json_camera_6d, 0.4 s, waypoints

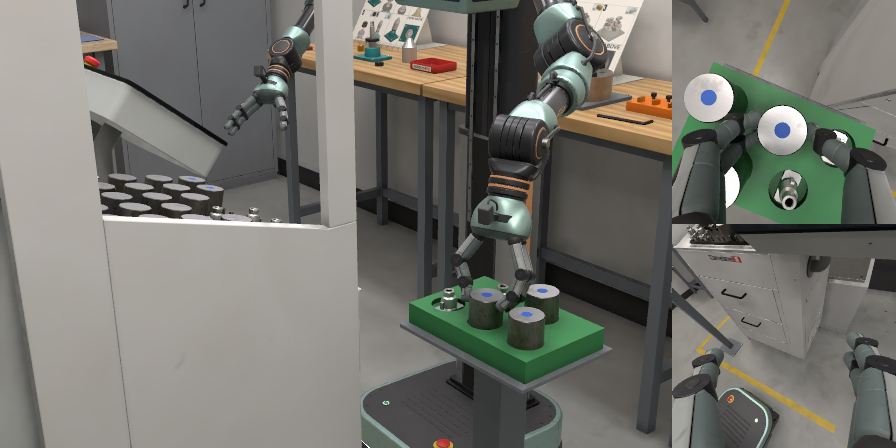R -190 -235 2180, -27 81 -52, -90 -1 44, 126, tips 0 -75 146, 12 74 147, -12 74 147. L 221 106 1332, -20 98 1, -83 -17 53, 42, tips 0 29 145, 12 -30 146, -12 -30 147. Base. Camera 620, -3 -94 -35
{"right": {"position": [-0.190, -0.235, 2.180], "rotation": [-0.352, -0.586, -0.730, -0.897, -0.012, 0.442], "gripper": 0.126, "thumb": [0.000, -0.075, 0.146], "index": [0.012, 0.074, 0.147], "middle": [-0.012, 0.074, 0.147]}, "left": {"position": [0.221, 0.106, 1.332], "rotation": [-0.526, -0.099, -0.845, -0.828, -0.171, 0.535], "gripper": 0.042, "thumb": [0.000, 0.029, 0.145], "index": [0.012, -0.030, 0.146], "middle": [-0.012, -0.030, 0.147]}, "base": [0.000, 0.000, 0.000]}

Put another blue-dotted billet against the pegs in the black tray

{"right": {"position": [-0.190, -0.235, 2.181], "rotation": [-0.352, -0.587, -0.729, -0.897, -0.012, 0.442], "gripper": 0.126, "thumb": [0.000, -0.075, 0.146], "index": [0.012, 0.074, 0.147], "middle": [-0.012, 0.074, 0.147]}, "left": {"position": [0.218, 0.054, 1.312], "rotation": [-0.524, -0.107, -0.845, -0.828, -0.171, 0.535], "gripper": 0.028, "thumb": [0.000, -0.001, 0.133], "index": [0.012, -0.005, 0.139], "middle": [-0.012, -0.005, 0.139]}, "base": [0.000, 0.000, 0.001]}
